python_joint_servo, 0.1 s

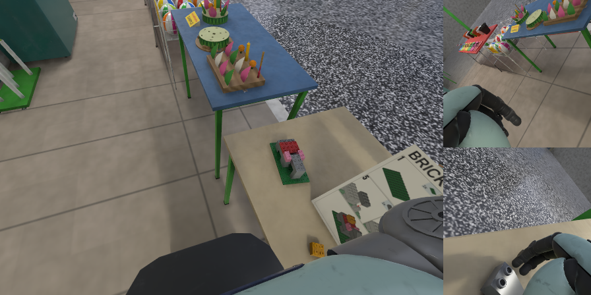R joints 45 101 -120 81 -98 48 -47, 56 -721 17, 0 0 -100, -88 -47 0, 52, tips 13 8 105, 18 73 105, 3 73 105. L joints 146 131 -109 127 133 -96 39, 331 396 410, 0 0 -100, -96 29 0, 28, tips 13 -11 104, 13 -67 105, 5 -37 62. Torso joints 272. Base. Camera 112 -23 607, 53 -19 -83, -29 -96 3
right.servo_j([0.778, 1.758, -2.103, 1.411, -1.703, 0.843, -0.827])
right.gripper.move(0.052)
right.move_thumb(0.013, 0.008, 0.105)
right.move_index(0.018, 0.073, 0.105)
right.move_middle(0.003, 0.073, 0.105)
left.servo_j([2.543, 2.288, -1.906, 2.211, 2.313, -1.680, 0.675])
left.gripper.move(0.028)
left.move_thumb(0.013, -0.011, 0.104)
left.move_index(0.013, -0.067, 0.105)
left.move_middle(0.005, -0.037, 0.062)
torso.move(0.272)
base.move(0.000, 0.000, 0.000)

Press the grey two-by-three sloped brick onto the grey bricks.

right.gripper.move(0.044)
right.move_thumb(0.013, 0.012, 0.105)
right.move_index(0.018, 0.068, 0.105)
right.move_middle(0.003, 0.068, 0.105)
left.move_index(0.013, -0.068, 0.105)
left.move_middle(0.005, -0.037, 0.061)
